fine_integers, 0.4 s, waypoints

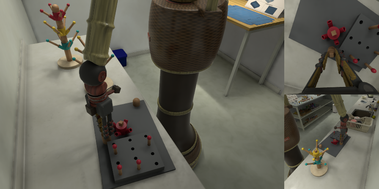R 462 481 78, 0 0 -100, -64 77 0, 29. Base. Camera 385 1003 697, -11 -75 -65, -99 15 -1
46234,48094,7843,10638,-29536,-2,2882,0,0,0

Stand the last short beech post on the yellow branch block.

46162,48085,7626,10664,-29611,-27,733,-3,5,-1
